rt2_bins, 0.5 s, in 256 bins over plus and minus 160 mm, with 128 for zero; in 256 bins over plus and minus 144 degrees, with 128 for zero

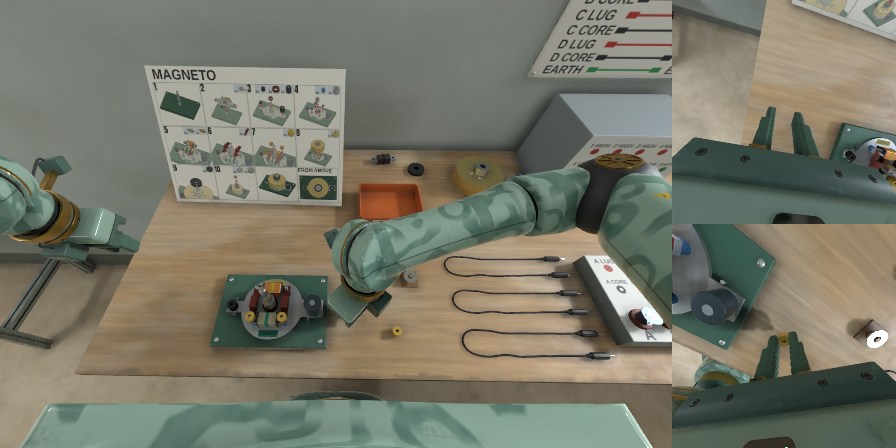R 301 -42 35, 0 0 -100, 72 -69 0, 15. L 384 381 121, 27 1 -96, 1 -100 0, 24. Base. Head 0 55. Camera 140 0 538, 57 0 -82, 0 -100 0

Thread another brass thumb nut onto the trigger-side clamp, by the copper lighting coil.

0 141 186 176 128 128 156 255 128 128 128 128 128 128 200 128 128 128 128 128
